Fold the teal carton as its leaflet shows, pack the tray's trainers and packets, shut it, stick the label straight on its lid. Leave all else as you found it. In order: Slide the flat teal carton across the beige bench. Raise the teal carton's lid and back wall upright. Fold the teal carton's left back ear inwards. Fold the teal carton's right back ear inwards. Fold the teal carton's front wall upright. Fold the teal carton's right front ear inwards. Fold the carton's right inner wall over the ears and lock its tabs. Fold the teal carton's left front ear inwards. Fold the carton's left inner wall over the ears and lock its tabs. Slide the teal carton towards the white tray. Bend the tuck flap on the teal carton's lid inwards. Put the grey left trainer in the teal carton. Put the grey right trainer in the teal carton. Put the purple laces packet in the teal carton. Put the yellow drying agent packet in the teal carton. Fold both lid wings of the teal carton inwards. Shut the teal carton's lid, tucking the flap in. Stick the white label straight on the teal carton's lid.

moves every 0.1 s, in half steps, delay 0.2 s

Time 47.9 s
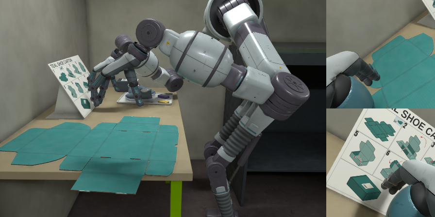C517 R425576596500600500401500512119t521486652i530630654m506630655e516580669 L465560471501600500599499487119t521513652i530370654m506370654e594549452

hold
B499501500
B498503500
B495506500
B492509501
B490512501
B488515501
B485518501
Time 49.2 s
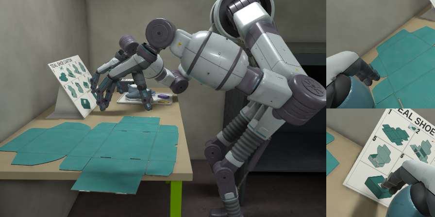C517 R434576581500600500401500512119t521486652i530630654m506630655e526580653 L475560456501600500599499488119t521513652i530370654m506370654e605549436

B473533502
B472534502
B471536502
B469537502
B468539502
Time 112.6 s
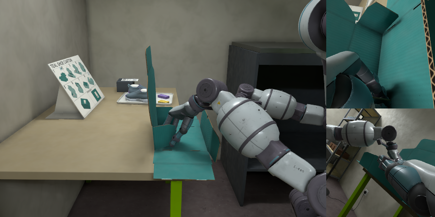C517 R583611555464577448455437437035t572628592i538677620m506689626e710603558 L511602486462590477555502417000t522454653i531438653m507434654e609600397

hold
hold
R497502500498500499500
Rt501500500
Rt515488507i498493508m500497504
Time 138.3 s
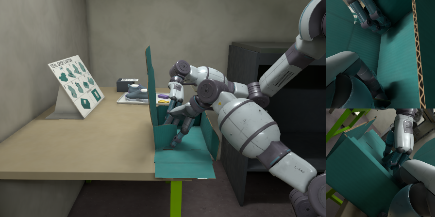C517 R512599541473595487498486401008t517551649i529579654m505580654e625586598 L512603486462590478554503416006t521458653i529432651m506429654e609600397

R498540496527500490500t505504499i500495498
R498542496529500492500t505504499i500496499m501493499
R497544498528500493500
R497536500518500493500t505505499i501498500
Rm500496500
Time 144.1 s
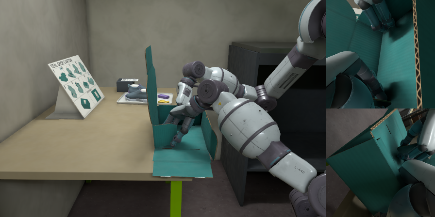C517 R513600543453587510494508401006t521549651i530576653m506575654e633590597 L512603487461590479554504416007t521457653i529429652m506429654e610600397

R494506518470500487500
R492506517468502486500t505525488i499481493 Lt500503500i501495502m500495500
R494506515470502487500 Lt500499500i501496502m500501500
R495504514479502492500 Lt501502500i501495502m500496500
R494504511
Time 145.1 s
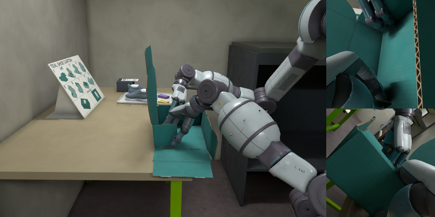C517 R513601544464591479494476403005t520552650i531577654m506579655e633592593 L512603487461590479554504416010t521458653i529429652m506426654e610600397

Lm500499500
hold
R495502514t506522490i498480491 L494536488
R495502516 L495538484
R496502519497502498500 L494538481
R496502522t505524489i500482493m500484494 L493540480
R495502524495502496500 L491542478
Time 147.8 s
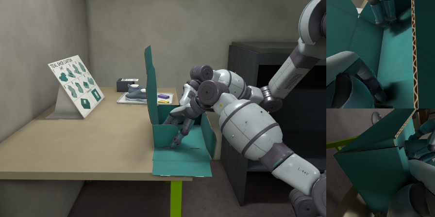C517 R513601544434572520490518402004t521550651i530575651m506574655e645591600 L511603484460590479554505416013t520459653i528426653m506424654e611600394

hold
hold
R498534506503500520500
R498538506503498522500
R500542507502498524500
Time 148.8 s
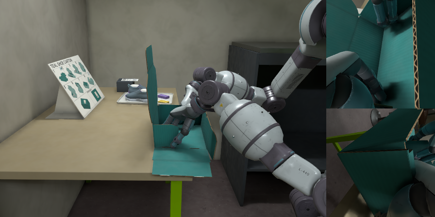C517 R513600544432570520490518402004t521550651i530574651m506574654e646591600 L512602484460589480554505416014t520459653i528425653m506424654e611600394

R499548504504496525500t503515494i499493499m500493497
Rt502509497i500497500m500495498
R499548504501496526500t502506498i500499501m501496498
Rt502504499i500500501m501497499
R499548504t501503499i500501501
Rt501502499i500502501m500498499
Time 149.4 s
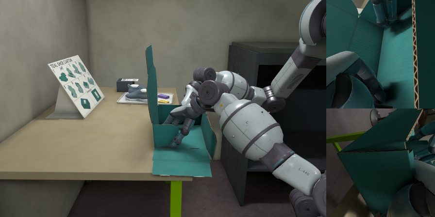C517 R513600544432570520490517402005t521548651i530574652m506574654e646591600 L512602484460589479554505416014t520459653i528425653m506424654e611600394

hold
Rt501501500i500503502
hold
R499548504500496523500t501502500e566522482
R500546507493496522500t501507498i500500501m500496499e568520486
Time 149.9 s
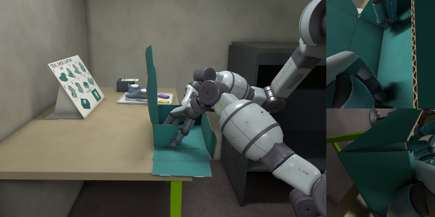C517 R513600544431570519490517402007t522547651i530574652m506574654e646591601 L512602484460589479554505416014t520459653i528425653m506424654e611600394

R500546507487496520500m500496498
R498544509484494521500
R499542512480490520500i500501500
R498542513476488519500
R498540513471486518500t502509497i500499500m500495499
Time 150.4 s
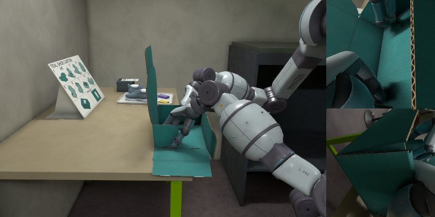C517 R513601544433573516488510401006t521547652i529573652m506573654e648592599 L512603484460590480554505416014t520459653i528424653m506424654e611600394

R498542513462486514500 Lt501497500i501502501m500506500
R496542519459488511500
R498542526t501515496
hold
hold
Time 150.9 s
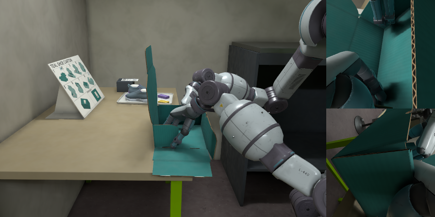C517 R513600542431572504492498400012t522538654i529572652m506568653e651592601 L512602484460590480554505416013t520459654i528425653m506427655e611600394

hold
hold
R495506504498500499500e500500500 L495506504498500499500
hold
Rt502515496i500499500m500498499
Rt502511497m500494498 L500506500498500499500m500502499
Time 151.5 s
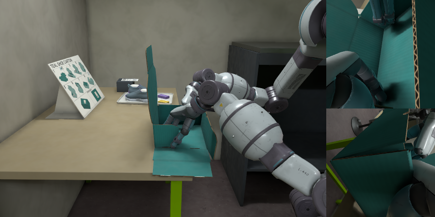C517 R513599543435575513485504401007t521544653i529572652m506571653e647592601 L512602485460590480554505416011t521459654i529426654m506427655e611600395

Li501497501
R501506498m500496499 L498510499
R502520504488490509500t502513496 L499524494495500496500
R505540514480484517500 L502544487492500491500t499498499
R506546519480484517500t502515495m500498499 L501552486492498491500t500498499
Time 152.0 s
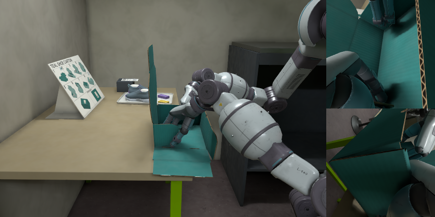C517 R513600542432573506490499401007t521543653i529571652m506569653e650591601 L511602485460589480554505416010t522458654i530428654m506428655e610600395

L495554486490498493500
R498550519481490508500
hold
hold
R498544519489494502500 L494544488
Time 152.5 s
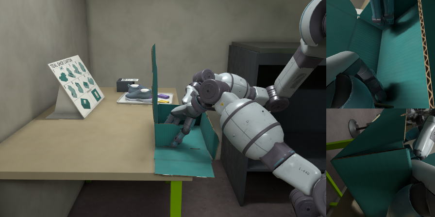C517 R513599541428570500495496400010t521539654i529571652m506567652e651591602 L512602485461590480554505416011t521458653i529426653m506428655e610600395

R494538515498494496500t503528491i500494498m501497499 L493534492t500499500i500500501m500501500
R491530508502494494500t505538484i500486494m501493496 L494522495t500501500i500501500m500501500
R494520501502490497500t505537484i500486494m501491496 L496508499i500501499m500500499
R495518496499486502500i500485494m501488496 L499498502495500494500i500500499
L504492505498502493500t501501500i500499500m500499500
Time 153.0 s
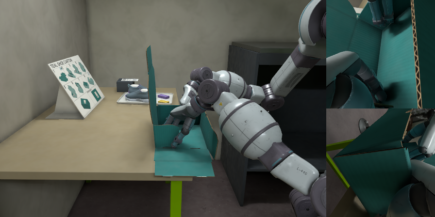C517 R513600543436576509492505400003t520546652i530570652m506570652e645588605 L512602484462590478554502416013t521459653i529424654m506427655e609600395

Rt505535484 L508490506502506491500t500502500i500497500m500497500
R497518500496496502500m500490496 L511494508506508489500t500506500i500493501m500493500
L514498508507508488500t500509500i500489501m500489500
L518498509507508488500t500510500i501486501m500488500
L525500506507506488500t501511500i501486501m500488500
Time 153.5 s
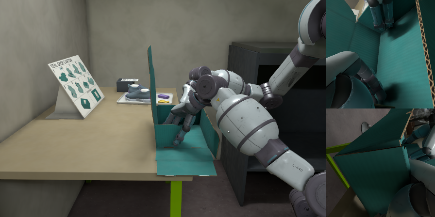C517 R512600543434575506497506400003t521546653i530569652m506569653e645587605 L514600486467593480551500414022t521464654i529420654m506422654e607599396

L532502504507506488500t500511500i501487501m500489500
L539502502504506488500t500511500i500488500m500489500
L542498494504504488500t500511500i500489500m500489500
L555498477504504491500t500511500i500489500m500489500
L566496459504506491500t500512500i500489500m500489500
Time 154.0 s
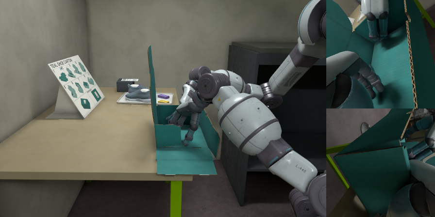C517 R512600543434575506497506400003t521546653i530569652m506569653e645587605 L523599487476596487546499411059t521480654i530399655m506403655e609599394

L559498439504506491500m500492500
L541498426506506492500i500497500
L520500410508508496500i500501500
L505502401510508497500i500502500e552476414
L497502398510508497500i500503500e551472419
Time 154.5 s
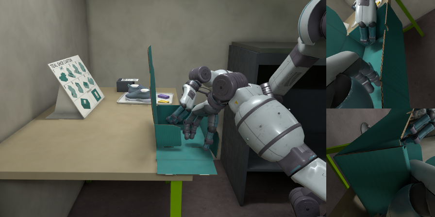C517 R512600543434575506498505400003t521546653i530569652m506569653e645587605 L537597473481598493541501409084t521493654i530387655m506390655e622597376

L494504398508506496500e549468422
L494502398507506498500e549462422
L499504402508508499500e553462427
L517506415509506502500e565468437
L539510435508504503500e584474448
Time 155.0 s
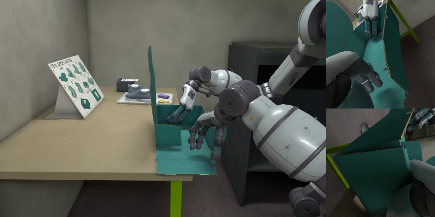C517 R512600543434575506498505400003t521546653i530569652m506569653e645587605 L538597447482598503535509407083t521494654i530390655m506390655e636589356

L569514459507504508500e604468448
L587516481506504512500e621466453
L598520494506502512500e633474470
L596520502506500512500e634478488
L573518530506498509500e590488500
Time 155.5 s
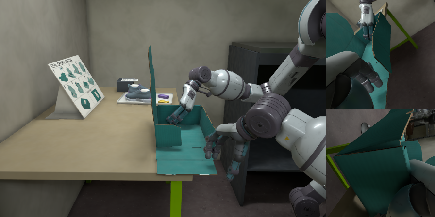C517 R512600543434575506498505400003t521546653i530569652m506569653e645587605 L553599435476596511530518406083t521494654i530390655m506390655e664581344

L545518564502496504500
L519516592500494500500
R496518499 L506514602500494500500e483572582
L499508574e485554566
L499504534e494524531
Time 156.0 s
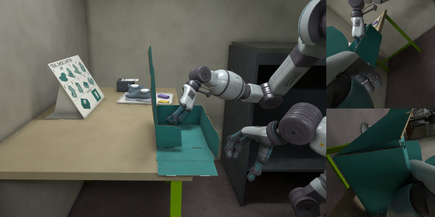C517 R512600543434575506497506400003t521546653i530569652m506569653e645587605 L567603449470594513532523408083t521494654i530390655m506390655e674588354

Le499502504
hold
hold
hold
L470496493499486494500
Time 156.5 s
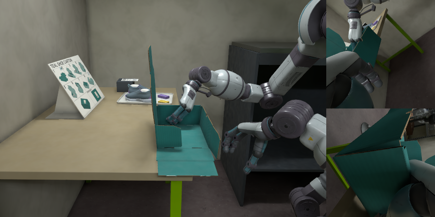C517 R512600543434575506497506400003t521546653i530569652m506569653e645587605 L567604456469594513533523408083t521494654i530390655m506390655e673591358

L444490485497474488500
L428488493498472486500
L426492505500476487500
L427494517502474487500e429540564
L430494527502474487500m500499500e427540577
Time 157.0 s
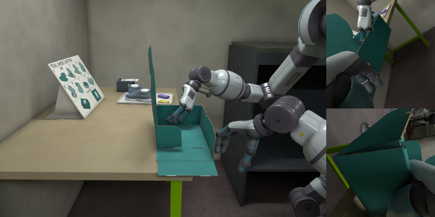C517 R512600543434575506497506400003t521546653i530569652m506569653e645587605 L557602454475597507548519414083t521494654i530390655m506390655e661598366

L437494537501474486500
L445492543501474486500
L457494553504474485500
L471496561505478486500
L486498562504482491500
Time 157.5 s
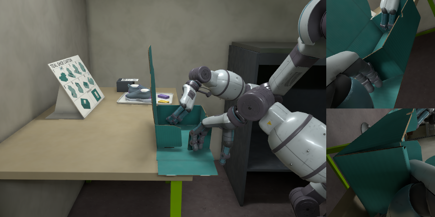C517 R512600543434575506498506400003t521546653i530569652m506569653e645587605 L541600462486599505568513428083t521494654i530390655m506390655e643606386

L497500558502484494500
L507504553501486498500e509518562
L515506549502488501500e522516554
L522504544502490501500e521512538
L522502537500492500500e506502509
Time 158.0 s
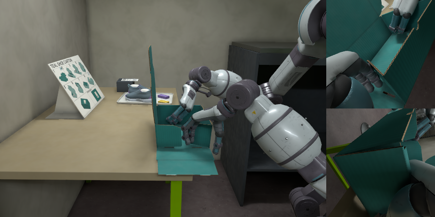C517 R512600543434575506498505400003t521546653i530569652m506569653e645587605 L540600476492599506579511440083t521494654i530390655m506390655e641611403

L520504530498492499500i500499499e492496487
L521504526497494498500e493496492
L523504522497496498500
L523502522498496496500
L517502518
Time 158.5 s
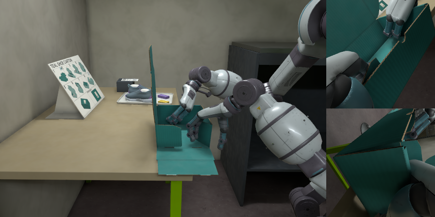C517 R512600543434575506498505400003t521546653i530569652m506569653e645587605 L546600485492600505584510446084t521494654i530390654m506390655e642611404

L509502512498498499500
hold
Li500500501
hold
hold
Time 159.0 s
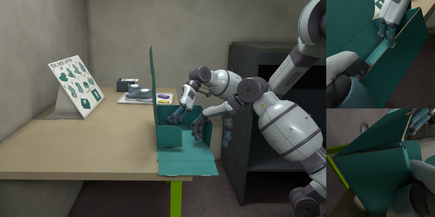C517 R512600543434575506498505400003t521546653i530569652m506569653e645587605 L550600488493600504585509448084t521494654i530389654m506390655e643612407

Li500501500
L496502499
L486502489500504500500
L474502478500506500500
L463502467500508500500
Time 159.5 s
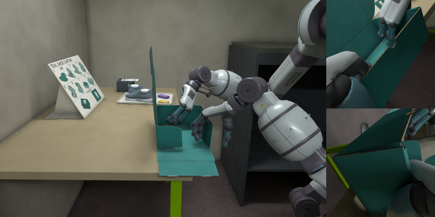C517 R512600543434575506498505400003t521546653i530569652m506569653e645587605 L549600487493600504585508447084t521494654i530390655m506390655e643611406

L459502459500512500500m500502500
L465502451500516500500t500496500m500505500
L475502444501518498500t500493500m500508500
L488500436501520498500t500490500m500510500
L500500430500522500500t500490500m500511500
